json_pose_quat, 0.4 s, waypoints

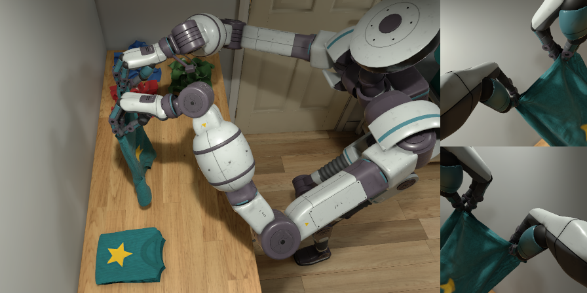R 883 -149 1240, 51 -1 -86, 86 13 50, 0, tips 21 46 153, 29 63 155, 7 61 154. L 896 28 1241, 51 0 -86, -82 29 -49, 0, tips 21 -50 153, 32 -63 154, 4 -59 153. Base. Camera 801 720 2019, -17 -59 -79, -98 20 5
{"right": {"position": [0.883, -0.149, 1.240], "rotation": [0.199, 0.639, 0.723, 0.171], "gripper": 0.000, "thumb": [0.021, 0.046, 0.153], "index": [0.029, 0.063, 0.155], "middle": [0.007, 0.061, 0.154]}, "left": {"position": [0.896, 0.028, 1.241], "rotation": [0.214, -0.573, 0.775, -0.156], "gripper": 0.000, "thumb": [0.021, -0.050, 0.153], "index": [0.032, -0.063, 0.154], "middle": [0.004, -0.059, 0.153]}, "base": [0.000, 0.000, 0.000]}

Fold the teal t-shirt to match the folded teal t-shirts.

{"right": {"position": [0.923, -0.149, 1.261], "rotation": [0.215, 0.635, 0.719, 0.186], "thumb": [0.026, 0.081, 0.137], "index": [0.029, 0.039, 0.144], "middle": [0.007, 0.050, 0.148]}, "left": {"position": [0.936, 0.028, 1.261], "rotation": [0.232, -0.569, 0.770, -0.171], "gripper": 0.001, "thumb": [0.025, -0.082, 0.137], "index": [0.029, -0.041, 0.143], "middle": [0.007, -0.049, 0.148]}}
